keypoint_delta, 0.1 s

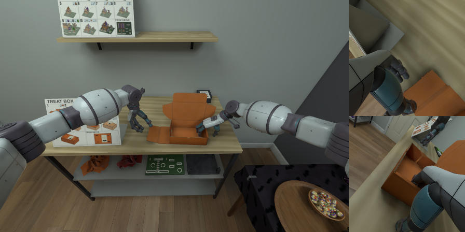R 220 685 622, -3 99 10, -100 -3 7, 76, tips 22 10 153, 30 105 154, 6 107 154. L -187 619 625, 57 81 -13, 80 -58 -16, 60, tips 21 -18 153, 30 -98 155, 6 -99 154. Base. Camera 707, 0 65 76, 100 0 0

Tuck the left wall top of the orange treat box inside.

R497510500512497499503503500t500500500i502506501m500500500 L500503502496503501504497499t500497500i500504500m500503500
